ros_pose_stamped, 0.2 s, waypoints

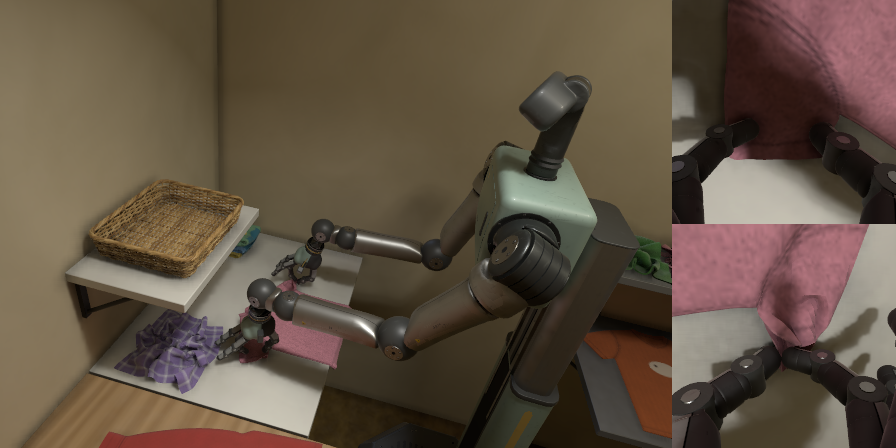R 616 -212 826, 30 0 -95, 95 2 30, 0, tips 0 -11 143, 23 78 145, 0 6 143, -23 78 145. L 628 121 822, 8 -8 -99, -88 -48 -3, 36, tips 0 28 145, 23 -103 129, 0 -26 146, -23 -99 133. Base. Camera 309 959 1833, 14 -83 -53, -96 -25 13
right_pose: {position: {x: 0.6164, y: -0.2118, z: 0.8261}, orientation: {x: 0.693, y: 0.705, z: 0.105, w: 0.108}}
right_gripper: {position: 0.0000}
right_thumb: {thumb_x: 0.0000, thumb_y: -0.0110, thumb_z: 0.1429}
right_index: {index_x: 0.0230, index_y: 0.0778, index_z: 0.1450}
right_middle: {middle_x: 0.0000, middle_y: 0.0059, middle_z: 0.1425}
right_ring: {ring_x: -0.0230, ring_y: 0.0777, ring_z: 0.1449}
left_pose: {position: {x: 0.6279, y: 0.1208, z: 0.8216}, orientation: {x: 0.858, y: -0.511, z: 0.054, w: 0.015}}
left_gripper: {position: 0.0357}
left_thumb: {thumb_x: 0.0000, thumb_y: 0.0278, thumb_z: 0.1451}
left_index: {index_x: 0.0230, index_y: -0.1029, index_z: 0.1287}
left_middle: {middle_x: 0.0000, middle_y: -0.0256, middle_z: 0.1464}
left_ring: {ring_x: -0.0230, ring_y: -0.0987, ring_z: 0.1326}
base: {forward: 0.0000, left: 0.0000, turn_left: 0.000}

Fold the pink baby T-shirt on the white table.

right_pose: {position: {x: 0.6165, y: -0.2119, z: 0.8260}, orientation: {x: 0.693, y: 0.705, z: 0.105, w: 0.108}}
right_thumb: {thumb_x: 0.0000, thumb_y: 0.0117, thumb_z: 0.1304}
right_index: {index_x: 0.0230, index_y: 0.0779, index_z: 0.1449}
right_middle: {middle_x: 0.0000, middle_y: -0.0248, middle_z: 0.1223}
right_ring: {ring_x: -0.0230, ring_y: 0.0774, ring_z: 0.1450}
left_pose: {position: {x: 0.6290, y: 0.1205, z: 0.8186}, orientation: {x: 0.858, y: -0.511, z: 0.055, w: 0.015}}
left_gripper: {position: 0.0362}
left_thumb: {thumb_x: 0.0000, thumb_y: 0.0283, thumb_z: 0.1445}
left_index: {index_x: 0.0230, index_y: -0.1028, index_z: 0.1287}
left_middle: {middle_x: 0.0000, middle_y: -0.0260, middle_z: 0.1464}
left_ring: {ring_x: -0.0230, ring_y: -0.1035, ring_z: 0.1280}
base: {forward: -0.0002, left: 0.0000, turn_left: 0.000}
